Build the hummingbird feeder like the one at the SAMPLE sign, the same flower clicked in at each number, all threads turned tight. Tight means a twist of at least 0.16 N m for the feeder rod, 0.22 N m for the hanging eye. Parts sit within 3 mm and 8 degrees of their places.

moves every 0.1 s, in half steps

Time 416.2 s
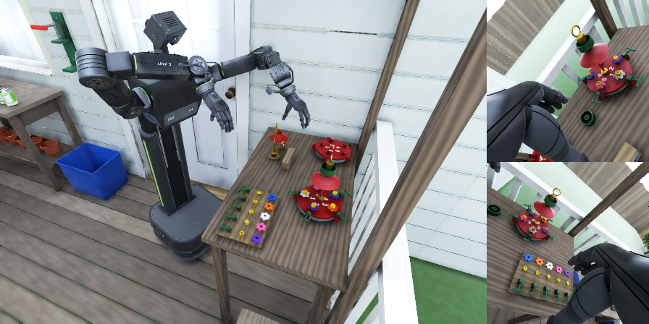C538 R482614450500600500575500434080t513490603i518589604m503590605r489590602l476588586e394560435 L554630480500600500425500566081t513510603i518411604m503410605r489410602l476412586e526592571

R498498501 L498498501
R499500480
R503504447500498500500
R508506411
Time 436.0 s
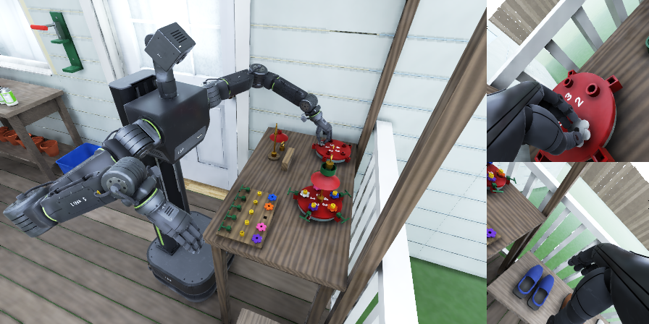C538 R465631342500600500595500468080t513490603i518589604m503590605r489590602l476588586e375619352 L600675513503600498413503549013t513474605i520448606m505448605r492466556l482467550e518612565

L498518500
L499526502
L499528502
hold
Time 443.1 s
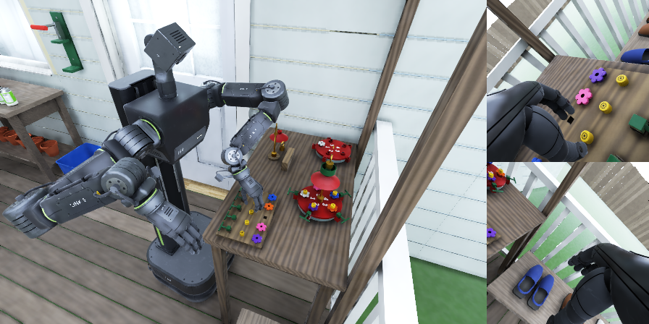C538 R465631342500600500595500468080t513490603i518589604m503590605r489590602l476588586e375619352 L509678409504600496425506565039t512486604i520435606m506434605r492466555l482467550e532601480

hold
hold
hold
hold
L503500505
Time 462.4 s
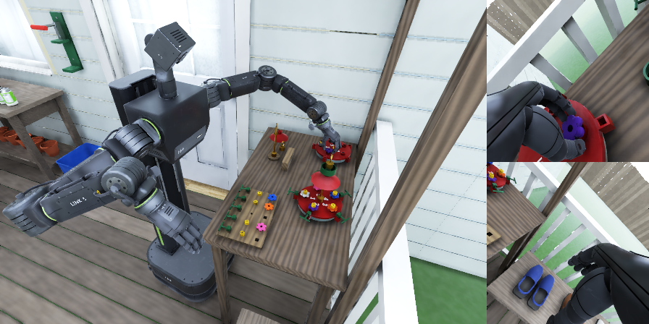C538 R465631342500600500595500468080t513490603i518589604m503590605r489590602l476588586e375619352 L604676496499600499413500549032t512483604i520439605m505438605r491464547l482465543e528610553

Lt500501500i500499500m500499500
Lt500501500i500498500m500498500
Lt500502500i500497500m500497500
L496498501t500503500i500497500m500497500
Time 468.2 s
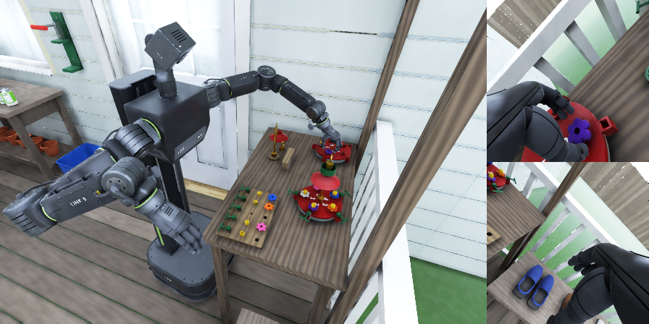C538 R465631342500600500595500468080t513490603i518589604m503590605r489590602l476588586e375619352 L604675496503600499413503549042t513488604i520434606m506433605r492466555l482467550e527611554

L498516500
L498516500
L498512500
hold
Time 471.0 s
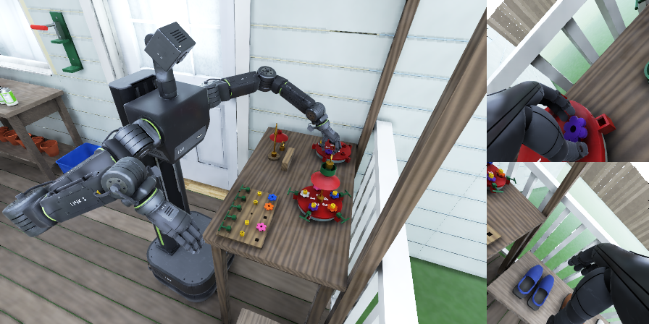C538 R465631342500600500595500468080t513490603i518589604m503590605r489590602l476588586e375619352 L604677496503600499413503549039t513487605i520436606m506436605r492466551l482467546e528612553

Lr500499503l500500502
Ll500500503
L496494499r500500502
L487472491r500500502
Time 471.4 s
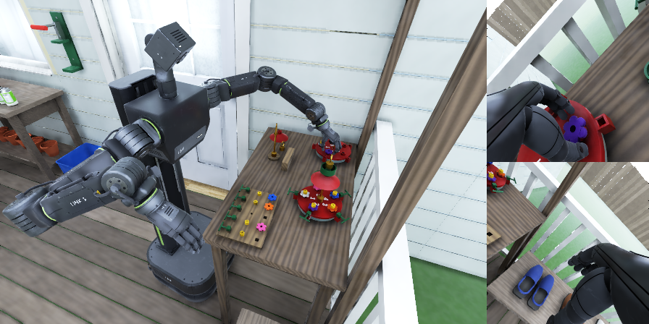C538 R465631342500600500595500468080t513490603i518589604m503590605r489590602l476588586e375619352 L604677496502600499413503549041t513488605i520434606m506434605r492466554l482467549e528612554

L473448476500504500500l500500501e495478505
L450444448500508500500
L428454425500512500500
L414462410500512500500
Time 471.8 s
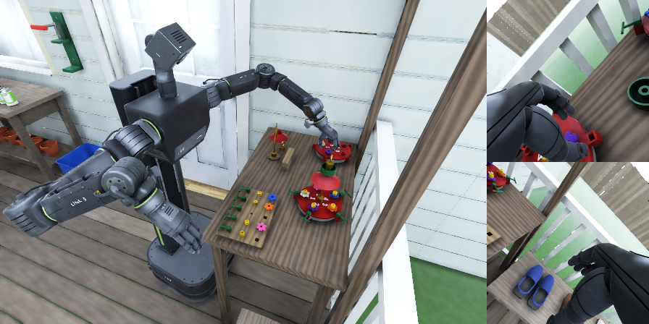C538 R465631342500600500595500468080t513490603i518589604m503590605r489590602l476588586e375619352 L597669488503600499415503553041t513488605i520434606m506434605r492466555l482467550e526608555

L409466407500514500500
L409466405498514500500e511478479
L409466405498514500500
L408466403498514500500
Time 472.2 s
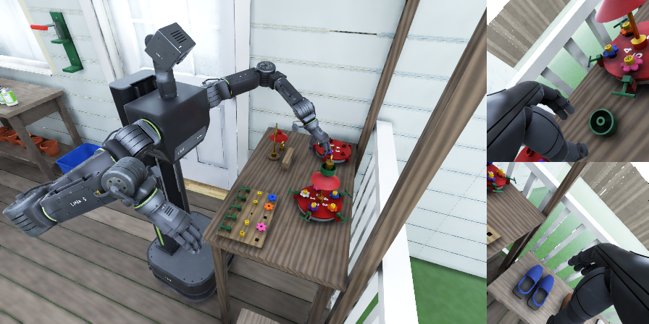C538 R465631342500600500595500468080t513490603i518589604m503590605r489590602l476588586e375619352 L581663471503600498420504559041t513488605i520434606m506434605r492466555l482467550e528605552

L409466405500514500500
L409468405500514500500
L409468405498514500500e524472440
L409468407498514500500e523468435
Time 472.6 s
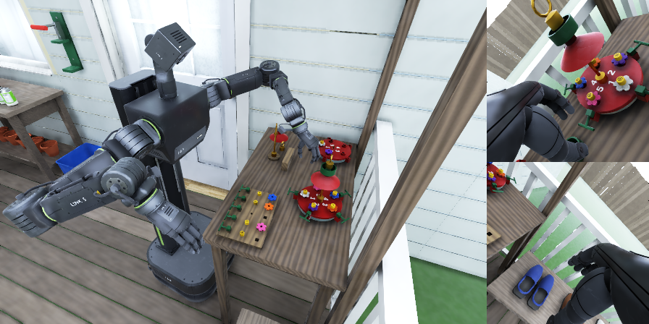C538 R465631342500600500595500468080t513490603i518589604m503590605r489590602l476588586e375619352 L565657453504600498425504566041t513488605i520434606m506434605r492466555l482467550e532601543

L409466407498514500500e522468429
L409466407498514500500e519470419
L409466407498514500500e515466412
L409466407500516500500
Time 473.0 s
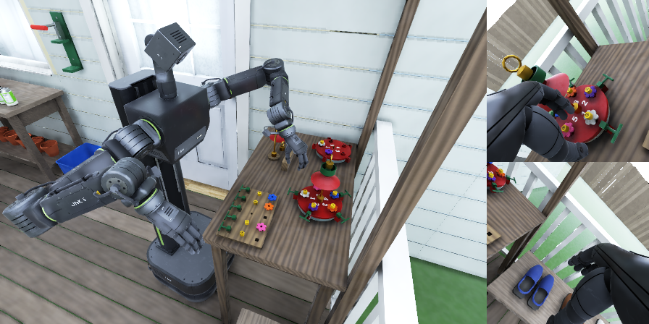C538 R465631342500600500595501468080t513490603i518589604m503590605r489590602l476588586e375619352 L548651436503600497431505572041t513488605i520434606m506434605r492466555l482467550e535595529

L409468407500516500500
L409468407498514500500
L409472405498514500500e495474396
L411488407498514500500e490482391
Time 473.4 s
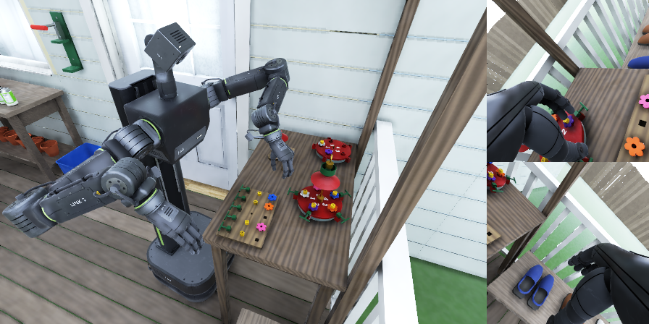C538 R465631342500600500595501468080t513490603i518589604m503590605r489590602l476588586e375619352 L532645418503600497438505578041t513488605i520434606m506434605r492466555l482467550e536589511

L412510408498514500500e487494390
L418542417498512499500
L426570426498512499500
L434588432498510500500
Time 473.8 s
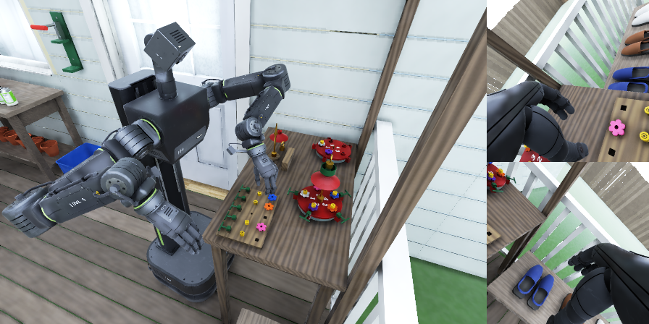C538 R464631342500600500595500468080t513490603i518589604m503590605r489590602l476588586e375619352 L517651402504600496444505583041t513488605i520434606m506434605r492466555l482467550e534591491

L437596435498510500500e481560408
L440600439498510500500e477564413
L441600443498510499500e471568416
L449586451496508499500e473564432
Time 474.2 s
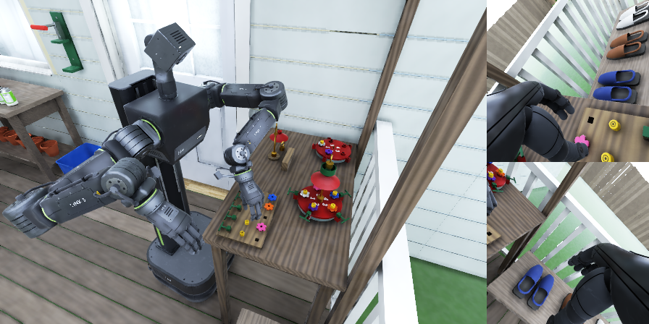C538 R465631342500600500595500468080t513490603i518589604m503590605r489590602l476588586e375619352 L506669390503600496449505586041t513488605i520434606m506434605r492466555l482467550e530602474

L459568461496506499500e474550447
L478542479e485532471
Le492520485
hold
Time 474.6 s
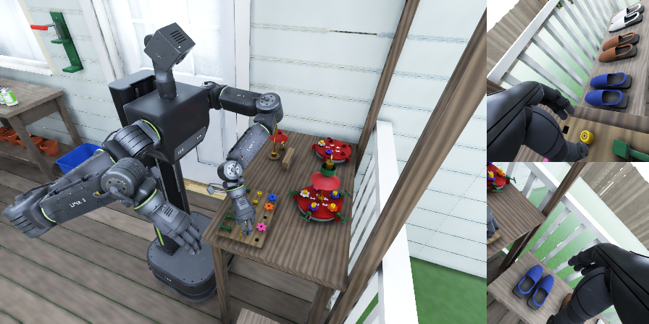C538 R464631342500600500595500468080t513490603i518589604m503590605r489590602l476588586e375619352 L500678384503600495452506587041t513488605i520434606m506434605r492466555l482467550e526608468

L501498504500500500500
hold
hold
L499516502t500497500i500503500m500503500
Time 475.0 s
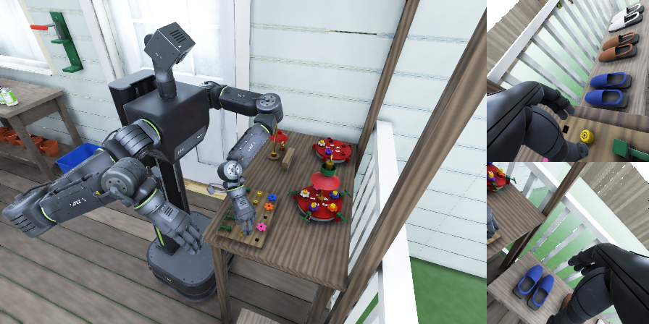C538 R465631342500600500595500468080t513490603i518589604m503590605r489590602l476588586e375619352 L500678385503600495452506587041t513488605i520434606m506434605r492466555l482467550e526609468

L499532502t500495500i500506500m500505500
L499542502t500494500m500505500
L499538502t500497500i500502500m500501500
L499526504t500493498i499503499m500503499r500500498l500500498
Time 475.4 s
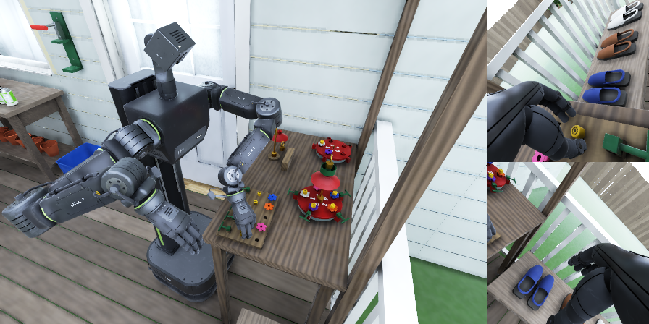C538 R465631342500600500595500468080t513490603i518589604m503590605r489590602l476588586e375619352 L500685384503600495452506587031t513482605i520440606m506439605r492466555l482467550e526613467

Lt500499500i500501500m500502500r500501500l501500500
Lm500501500
Lr500500501l500500501
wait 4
L501498504
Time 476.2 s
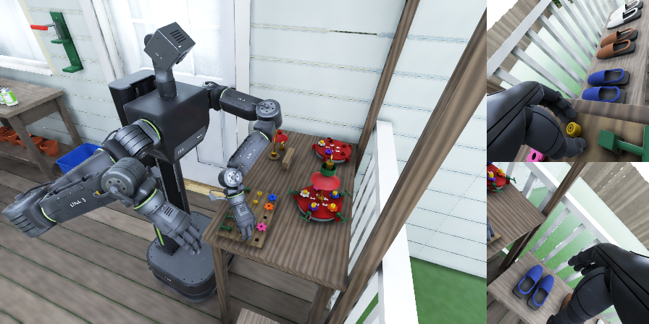C538 R465631342500600500595500468080t513490603i518589604m503590605r489590602l476588586e375619352 L500686385503600495452506587028t513481605i520441606m506440605r492466555l482467550e526614467

hold
hold
hold
Lt500496500i500504500m500502500
Lt500494500i500506500m500508500
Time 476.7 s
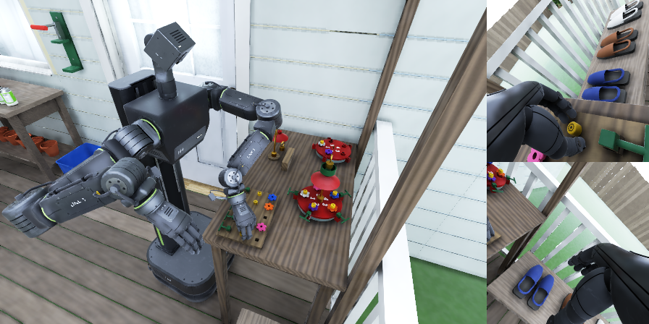C538 R465631342500600500595500468080t513490603i518589604m503590605r489590602l476588586e375619352 L501686385503600495452506587025t513479605i520443606m506441605r492466555l482467550e526614467

Lt500494500i500506500m500511501
Lt500495500i500506500m500505500
Lt500495500i500505500m500504500
Lt500498499i500502499m500502499
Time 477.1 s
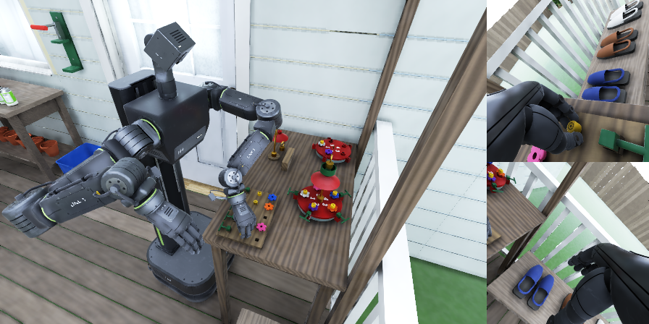C538 R465631342500600500595500468080t513490603i518589604m503590605r489590602l476588586e375619352 L501686385503600495452506587012t513474605i520449606m506450606r492466555l482467550e526614467

Lt500494498i499503499m500505499r500500499l500500499
Lt501490497i499504498m499506498r500500497l501500498
L499494502m499505498
L501470506r500500498l501500498e500476502
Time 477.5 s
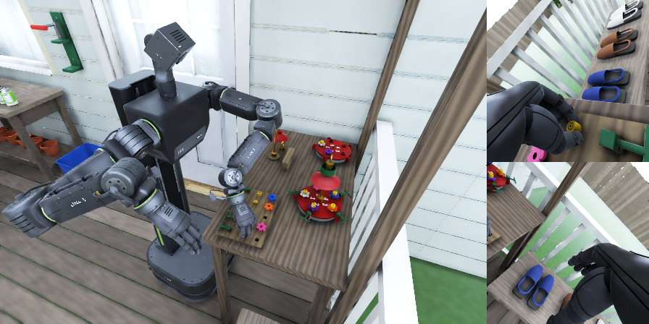C538 R465631342500600500595500468080t513490603i518589604m503590605r489590602l476588586e375619352 L501686385503600495452506587009t513473604i520450605m505452605r492466553l483467548e526614467

L507440511i499504499r500500498l500500498e507458513
L521412526t500492497r500500498l500500498e520434538
L537392542i499505499r500500498l500500498e527424559
L546384555e529420577
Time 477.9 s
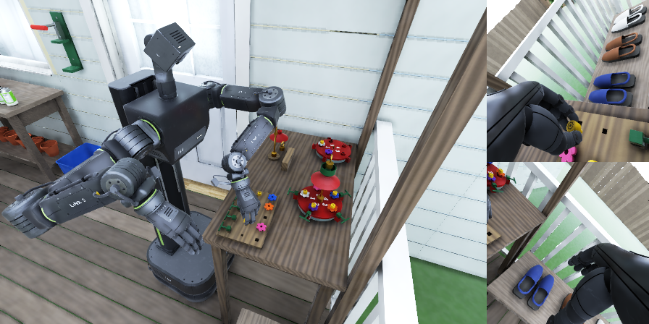C538 R464631342500600500595500468080t513490603i518589604m503590605r489590602l476588586e375619352 L505670390503600494452506587009t513472604i520450605m505452605r492466550l482467546e529604473

L551380557t500492498r499500498l500499498e524422583
L554384561e520428590
L560390568e516438599
L571414579r500499499l500499499e517458609
